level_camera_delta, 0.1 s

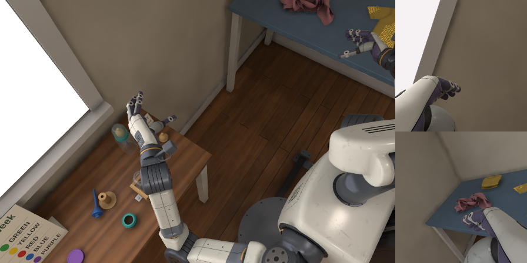R 495 795 727, -79 48 38, 43 0 90, 96, tips 15 -12 123, 21 106 124, 4 106 125, -13 107 122, -28 104 102. L -153 701 424, 30 36 88, 81 39 -44, 96, tips 15 12 123, 21 -106 124, 4 -106 125, -13 -107 122, -28 -104 102. Base. Camera 1083, -4 90 44, 100 5 0

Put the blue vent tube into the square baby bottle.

R500500500 L500500500500500500495i497500500m500534490r500529497l501513505
